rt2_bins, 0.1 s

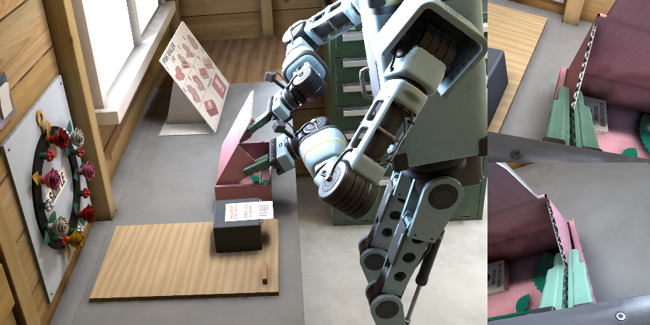R 405 -103 127, 80 -2 -60, -5 -100 -2, 2. L 411 119 114, 90 -1 -43, 0 -100 2, 2. Base. Camera 297 1536 920, 8 -87 -48, -100 -4 -8

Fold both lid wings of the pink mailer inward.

0 127 128 123 128 118 128 255 127 128 123 128 116 128 255 128 128 128
